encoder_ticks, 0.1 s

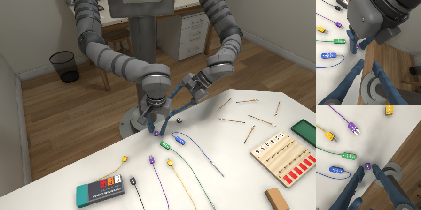R joints 58 1 -56 56 85 -118 -72, 618 -6 798, 0 0 -100, -43 -90 0, 26. L joints 41 28 -43 87 107 -89 1, 559 49 843, 2 -68 -73, -88 -36 32, 26. Camera 1042 -61 1381, -69 10 -72, 14 99 -1
2708,2054,1412,2688,3010,711,1234,26,2516,2371,1554,3041,3263,1034,2056,26

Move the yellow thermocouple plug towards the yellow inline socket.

2718,2057,1420,2704,3011,702,1329,26,2514,2370,1555,3042,3257,1039,2053,26
